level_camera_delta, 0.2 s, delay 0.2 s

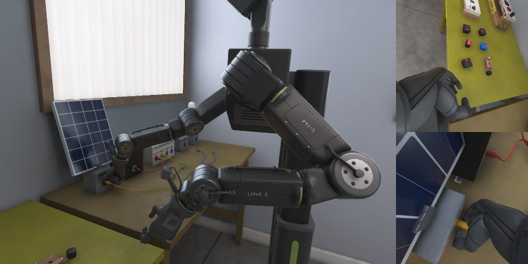R -375 440 943, -63 69 -37, 34 66 67, 13, tips 14 22 90, 14 58 91, 6 37 58, -8 34 52, -18 34 47. L -115 351 538, -56 43 71, 31 -68 66, 12, tips 14 -22 90, 14 -57 92, 5 -36 63, -8 -34 55, -18 -33 50. Base. Camera 477, 1 21 98, 100 -4 0

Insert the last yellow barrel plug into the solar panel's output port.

R521481507500496501500t500500500i500499500m499500505r500500503l501499502 L500500500500500500501t500501500i500500500m500500501r500500499l500500500 B500500500
